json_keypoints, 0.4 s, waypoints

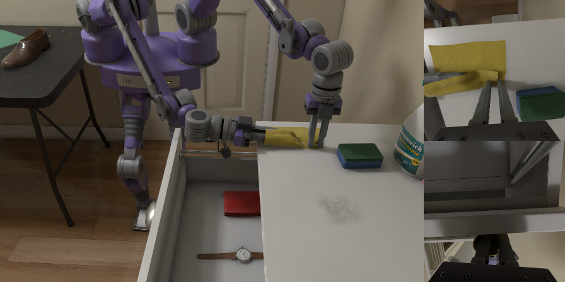R 438 460 220, 0 99 -11, -99 2 14, 12. L 455 534 215, 0 0 -100, -3 100 0, 14. Camera 1269 314 797, -81 -5 -58, -6 100 -1
{"right": {"points": [437.4, 340.9, 232.9, 453.7, 459.9, 217.7, 421.9, 460.5, 222.3]}, "left": {"points": [455.6, 534.6, 334.7, 454.8, 551.2, 214.6, 455.7, 517.4, 214.7]}}

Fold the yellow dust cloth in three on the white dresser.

{"right": {"points": [432.3, 255.2, 253.1, 448.1, 371.6, 224.1, 416.2, 372.5, 228.0]}, "left": {"points": [455.4, 534.7, 334.7, 454.6, 551.3, 214.6, 455.5, 517.5, 214.7]}}
